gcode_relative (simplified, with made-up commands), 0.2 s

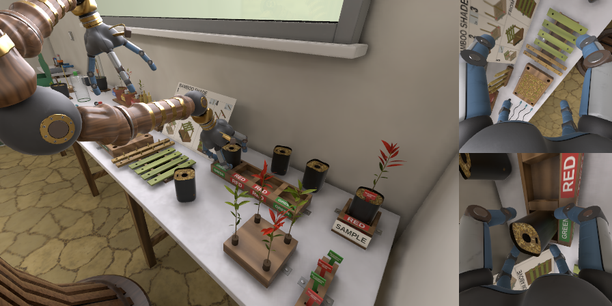R 735 -133 89, 52 -10 -85, -49 78 -39, 109, tips 0 -64 179, 64 0 179, 0 64 179, -64 0 179. L 519 204 367, 32 -3 -95, -31 -95 -8, 195, tips 0 110 179, 110 0 179, 0 -110 179, -110 0 179. Base. Camera 157 -636 561, 64 56 -53, 67 -74 2

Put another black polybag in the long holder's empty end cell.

T1 G91 G1 X-11.3 Y2.4 Z18.0 A0.0 B0.0 C0.0 S131.0
T1 M100 (thumb) 0.0 -7.3 0.0
T1 M100 (index) 7.8 0.0 0.0
T1 M100 (middle) 0.0 8.0 0.0
T1 M100 (ring) -7.2 0.0 0.0
T2 G91 G1 X0.3 Y0.0 Z-0.2
